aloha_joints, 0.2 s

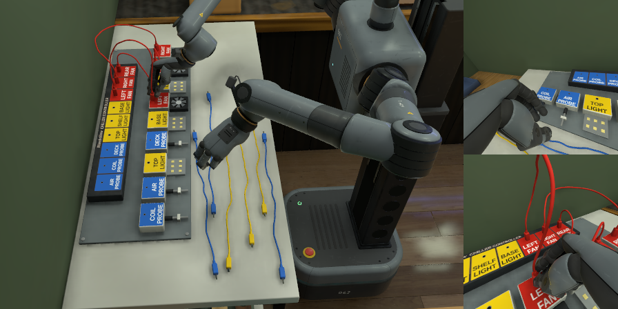R joints 107 55 -111 93 -117 48 -41, 673 -99 66, 37 46 -81, 68 -73 -9, 0, tips 15 40 123, 25 60 127, 6 43 121, -14 43 58. L joints 114 103 -105 126 -109 66 -78, 514 261 155, 24 -26 -94, -72 -70 1, 19, tips 17 -29 123, 25 -65 124, 6 -65 125, -13 -40 66. Torso joints 561. Base. Camera 506 1068 1040, -4 -67 -74, -100 6 0
[1.983, 1.796, -1.840, 2.201, -1.899, 1.150, -1.363, 0.20, 0.017, -0.029, 0.123, 0.025, -0.065, 0.124, 0.006, -0.065, 0.125, -0.013, -0.040, 0.066, 1.860, 0.960, -1.944, 1.623, -2.040, 0.830, -0.724, 0.00, 0.015, 0.040, 0.123, 0.025, 0.060, 0.127, 0.006, 0.043, 0.121, -0.014, 0.043, 0.058, 0.561, 0.000, 0.000, 0.000]

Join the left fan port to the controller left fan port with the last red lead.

[1.984, 1.796, -1.840, 2.202, -1.899, 1.151, -1.363, 0.20, 0.017, -0.029, 0.123, 0.025, -0.065, 0.124, 0.006, -0.066, 0.124, -0.013, -0.040, 0.066, 1.846, 0.972, -1.926, 1.630, -2.053, 0.837, -0.726, 0.10, 0.017, 0.031, 0.123, 0.025, 0.064, 0.125, 0.006, 0.063, 0.124, -0.014, 0.040, 0.065, 0.561, 0.000, 0.000, 0.000]
